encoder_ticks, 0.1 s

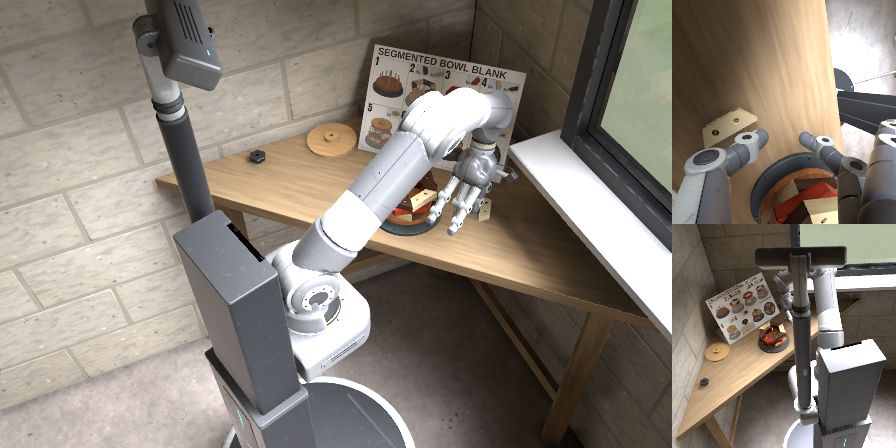R joints 14 42 30 92 -48 82 171, 578 44 57, -26 -11 -96, -95 -17 27, 40, tips 0 -33 176, 30 122 159, 0 30 178, -30 125 157. Torso joints 741. Base. Camera -348 -732 1355, 37 55 -75, 79 -61 -6
2212,2523,2393,3099,1503,2978,3991,40,0,-33,176,30,122,159,0,30,178,-30,125,157,741,0,0,2048

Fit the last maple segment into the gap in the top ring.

2243,2503,2358,3118,1646,2903,3982,40,0,-33,176,30,126,156,0,31,178,-30,125,156,740,0,0,2048
